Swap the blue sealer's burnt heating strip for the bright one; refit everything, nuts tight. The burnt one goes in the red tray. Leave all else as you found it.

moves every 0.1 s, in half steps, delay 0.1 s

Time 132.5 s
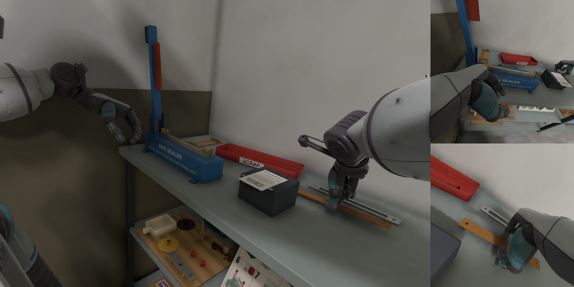C517 R593577392503600503572496570010t524536633i526577635m509555583e578484263 L438554433553570452441489420030t521467653i530417655m506417655e322536352

R499482498
R500458500e505476494
R500436500e508466491
R501410502e508458487
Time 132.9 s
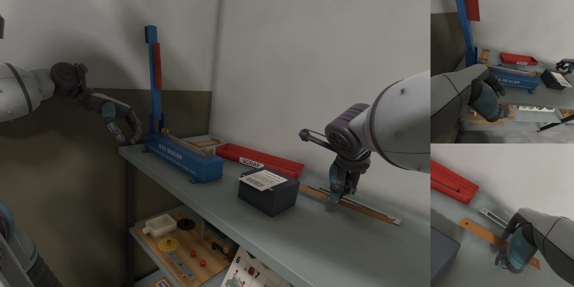C517 R593569392503600503572495570010t524536633i526577635m509555583e579480262 L438554433553570452441490420030t521467653i530417655m506417655e322536352

R494404502e508460487
R480406510
R458428521
R431458537
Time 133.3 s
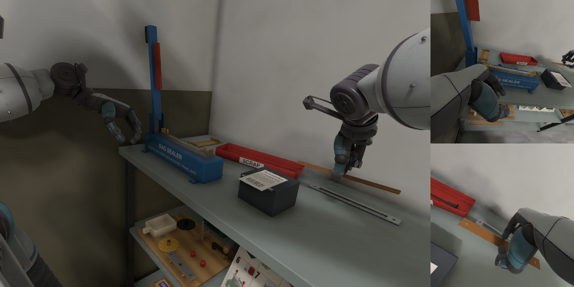C517 R587550394503600503572495570010t524536633i526577635m509555583e580474260 L438554433553570452441489420030t521467653i530417655m506417655e322536352

R410482550500500503500e512520556
R397498556e511530572
R396498558e509534578
R392500556e505540586
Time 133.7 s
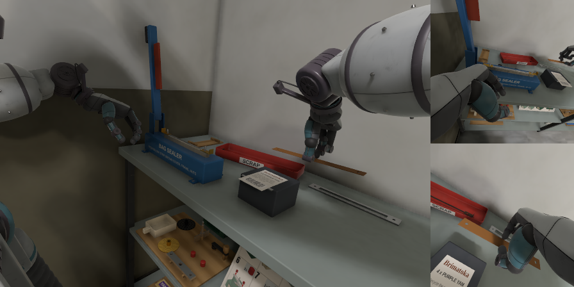C517 R567549406502600503572496570010t524536633i526577635m509555583e582479273 L438554433553570452441489420030t521467653i530417655m506417655e322536352

R394502555e501542592
R394502555e498542594
R395500557501500502500e493542600
R393500558e488542604
